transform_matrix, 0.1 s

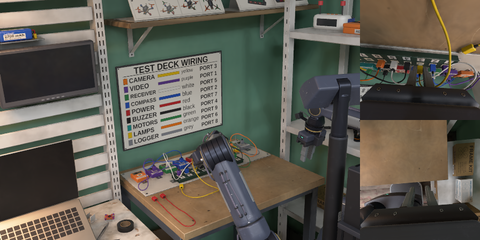R 288 -235 130, 21 0 -98, 0 -100 0, 27. L 627 66 55, 69 0 -72, 0 100 0, 15. Base. Camera -767 988 821, 81 -49 -32, -53 -84 -5
right matrix: 0.979 0.001 0.206 0.288 0.001 -1.000 0.002 -0.235 0.206 -0.002 -0.979 0.130; gripper: 0.027
left matrix: -0.722 0.000 0.692 0.627 0.001 1.000 0.001 0.066 -0.692 0.001 -0.722 0.055; gripper: 0.015
base: 0.000 0.000 0.000

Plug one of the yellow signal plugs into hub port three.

left matrix: -0.722 0.000 0.692 0.634 0.000 1.000 0.001 0.066 -0.692 0.001 -0.722 0.053; gripper: 0.000
